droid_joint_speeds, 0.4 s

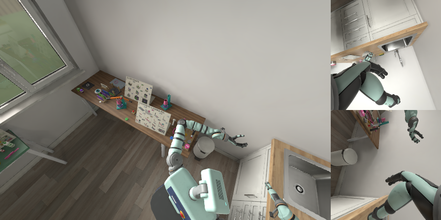R joints 59 92 -44 106 -86 41 118, 567 -323 300, 57 -9 -82, 36 92 15, 81, tips 13 -9 104, 18 87 105, 4 88 106. L joints 91 66 -69 105 -84 -4 36, 604 40 482, 65 -49 58, 3 78 63, 57, tips 13 -5 104, 17 -74 105, 4 -74 105. Torso joints 213. Base. Camera -109 97 1370, 34 47 -82, 83 -56 2

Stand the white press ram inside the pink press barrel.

[0.00, -0.01, 0.00, 0.00, 0.00, 0.00, 0.00, 0.01, 0.000, 0.000, 0.000, 0.000, 0.000, 0.000, 0.000, 0.000, 0.000, -0.54, 0.12, 0.50, 0.07, 1.03, -1.72, 1.37, 0.30, 0.000, 0.000, 0.000, 0.000, 0.000, 0.000, 0.000, 0.000, 0.000, 0.002, 0.000, 0.000, 0.000]
